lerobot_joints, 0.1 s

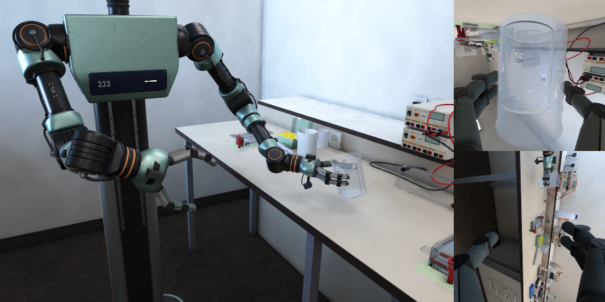R joints 33 -10 77 56 -98 -75, 568 45 1161, -3 90 -45, -6 44 89, 92, tips 0 -55 146, 12 54 147, -12 54 147. L joints -30 40 93 106 48 -149, 424 607 1033, 76 65 -5, -65 76 7, 87, tips 0 55 145, 12 -49 146, -12 -50 146. Torso joints 891. Camera 1237 -207 1468, -86 41 -31, 43 90 -1
{"right_j1.pos": 32.5, "right_j2.pos": -9.7, "right_j3.pos": 76.5, "right_j4.pos": 56.0, "right_j5.pos": -97.8, "right_j6.pos": -75.2, "right_grip.pos": 73, "right_thumb_x.pos": 0.0, "right_thumb_y.pos": -55.0, "right_thumb_z.pos": 145.5, "right_index_x.pos": 11.5, "right_index_y.pos": 54.1, "right_index_z.pos": 147.0, "right_middle_x.pos": -11.5, "right_middle_y.pos": 53.9, "right_middle_z.pos": 146.8, "left_j1.pos": -29.7, "left_j2.pos": 40.2, "left_j3.pos": 93.0, "left_j4.pos": 105.6, "left_j5.pos": 47.6, "left_j6.pos": -148.5, "left_grip.pos": 69, "left_thumb_x.pos": 0.0, "left_thumb_y.pos": 54.5, "left_thumb_z.pos": 145.2, "left_index_x.pos": 11.5, "left_index_y.pos": -48.9, "left_index_z.pos": 146.4, "left_middle_x.pos": -11.5, "left_middle_y.pos": -50.4, "left_middle_z.pos": 146.2, "t1.pos": 890.9}

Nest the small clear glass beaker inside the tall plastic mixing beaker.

{"right_j1.pos": 32.5, "right_j2.pos": -9.7, "right_j3.pos": 76.5, "right_j4.pos": 56.1, "right_j5.pos": -97.8, "right_j6.pos": -75.2, "right_grip.pos": 73, "right_thumb_x.pos": 0.0, "right_thumb_y.pos": -54.9, "right_thumb_z.pos": 146.0, "right_index_x.pos": 11.5, "right_index_y.pos": 54.5, "right_index_z.pos": 146.9, "right_middle_x.pos": -11.5, "right_middle_y.pos": 54.2, "right_middle_z.pos": 146.7, "left_j1.pos": -32.3, "left_j2.pos": 46.1, "left_j3.pos": 91.9, "left_j4.pos": 117.5, "left_j5.pos": 51.0, "left_j6.pos": -147.1, "left_grip.pos": 57, "left_thumb_x.pos": 0.0, "left_thumb_y.pos": 41.2, "left_thumb_z.pos": 145.4, "left_index_x.pos": 11.5, "left_index_y.pos": -37.8, "left_index_z.pos": 146.4, "left_middle_x.pos": -11.5, "left_middle_y.pos": -38.5, "left_middle_z.pos": 146.2, "t1.pos": 891.0}
